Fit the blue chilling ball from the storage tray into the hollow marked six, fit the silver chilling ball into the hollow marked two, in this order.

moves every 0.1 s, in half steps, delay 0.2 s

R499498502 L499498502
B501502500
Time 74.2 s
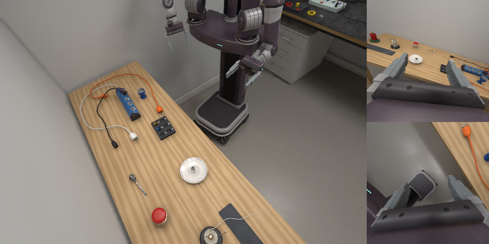C553 R479665503517591464402511482094e495560562 L543655415428515433431495573094e580582477

B505508501
B510516501
B515525502
R503502492 B519533503
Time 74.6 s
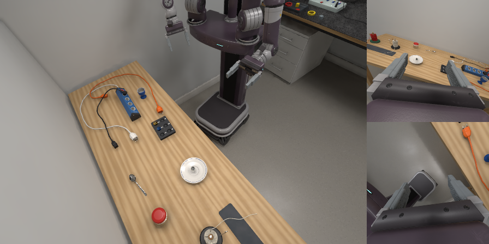C553 R480664501518591463402511481094e496560558 L544654412428515432431496572094e581582474

B523539503
B527545503
B530550504
B532554504
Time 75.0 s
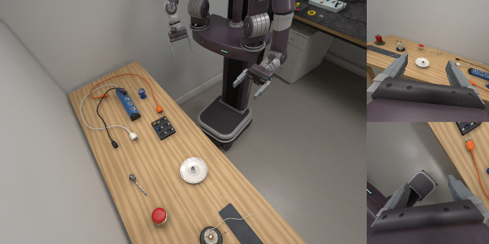C553 R486665481518591464403511480094e501560539 L550654393428515432431495572094e587582455

B534557504
B535559505
B535560505
B535559504
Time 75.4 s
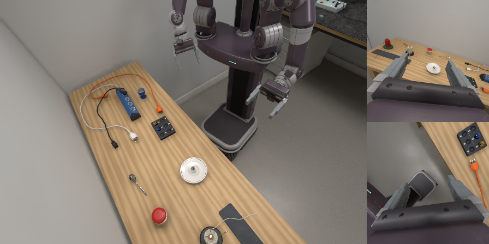C553 R494665452518591464403511479094e509560511 L560654365429515431430495571094e596582429

B534556504
B532554504
B529550504
B526544504
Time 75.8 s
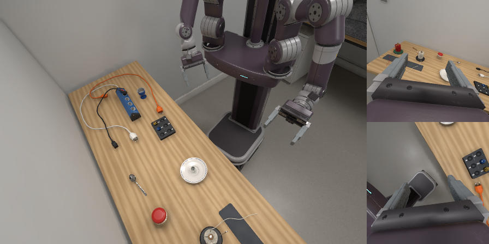C553 R504665423519592464403511478094e518560483 L571655337430515430429495570094e605582401

B523538503
B519532502
B514524502
B510516501
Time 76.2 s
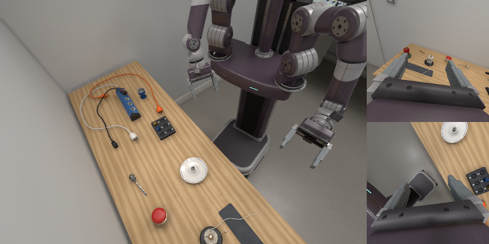C553 R510665404519592465403511477094e524560463 L578655318431515429428495569094e612582383

B505508501
R498498506
hold
hold
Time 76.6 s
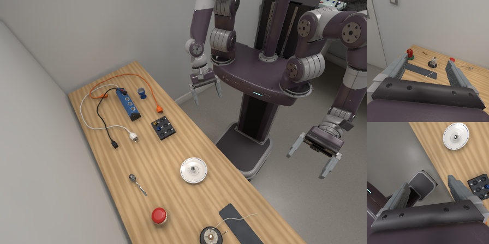C553 R512665399519592465403511477094e525560458 L580655313431515429428495569094e614582378

hold
hold
hold
L500498503
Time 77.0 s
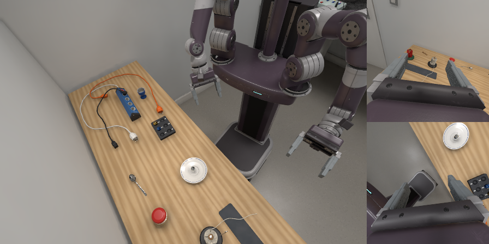C553 R512665399519592465403511477094e525560458 L580655314431515429428495569094e614582378

hold
hold
R478510506500498500500
R453522513497496500491
